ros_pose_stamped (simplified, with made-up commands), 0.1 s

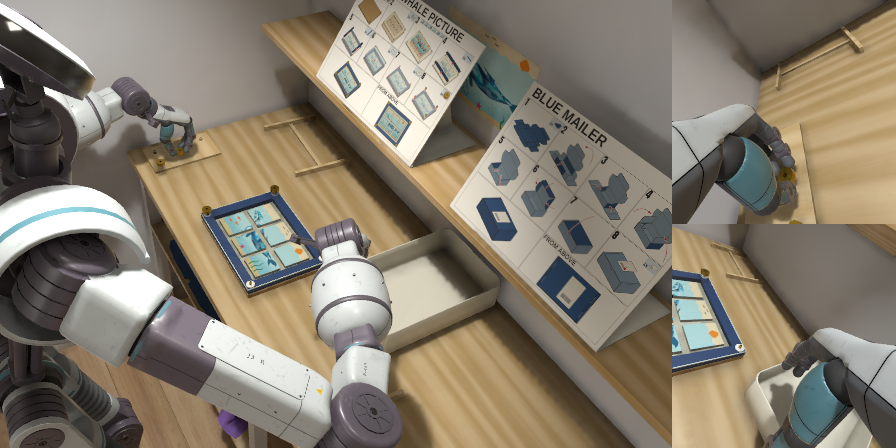R 616 -53 135, 0 1 -100, 82 58 0, 110, tips 22 -7 153, 34 123 155, 9 123 155. L 482 685 51, 0 0 -100, -97 -26 0, 16, tips 21 -40 153, 34 -77 154, 9 -76 154. Base. Camera -25 -972 1342, 40 61 -68, 86 -51 5
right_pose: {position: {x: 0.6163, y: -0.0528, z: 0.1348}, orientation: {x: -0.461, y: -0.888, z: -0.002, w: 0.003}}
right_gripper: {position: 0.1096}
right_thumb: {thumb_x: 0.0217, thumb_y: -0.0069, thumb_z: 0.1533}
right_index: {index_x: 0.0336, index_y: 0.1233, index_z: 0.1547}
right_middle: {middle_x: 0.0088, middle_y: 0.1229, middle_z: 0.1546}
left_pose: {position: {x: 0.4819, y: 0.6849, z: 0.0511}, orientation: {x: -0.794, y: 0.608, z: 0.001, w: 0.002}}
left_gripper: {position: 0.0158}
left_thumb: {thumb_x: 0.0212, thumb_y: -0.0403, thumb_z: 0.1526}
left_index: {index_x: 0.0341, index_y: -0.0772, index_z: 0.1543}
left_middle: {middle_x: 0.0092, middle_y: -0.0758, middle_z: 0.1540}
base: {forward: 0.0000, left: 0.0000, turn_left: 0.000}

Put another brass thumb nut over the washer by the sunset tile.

right_pose: {position: {x: 0.6166, y: -0.0524, z: 0.1350}, orientation: {x: -0.461, y: -0.888, z: -0.002, w: 0.003}}
right_gripper: {position: 0.1095}
right_thumb: {thumb_x: 0.0215, thumb_y: -0.0069, thumb_z: 0.1533}
right_index: {index_x: 0.0335, index_y: 0.1228, index_z: 0.1543}
right_middle: {middle_x: 0.0092, middle_y: 0.1230, middle_z: 0.1549}
left_pose: {position: {x: 0.4820, y: 0.6849, z: 0.0519}, orientation: {x: -0.794, y: 0.608, z: 0.000, w: 0.002}}
left_gripper: {position: 0.0003}
left_thumb: {thumb_x: 0.0223, thumb_y: -0.0459, thumb_z: 0.1511}
left_index: {index_x: 0.0329, index_y: -0.0728, index_z: 0.1531}
left_middle: {middle_x: 0.0091, middle_y: -0.0738, middle_z: 0.1533}
base: {forward: 0.0000, left: -0.0001, turn_left: 0.000}
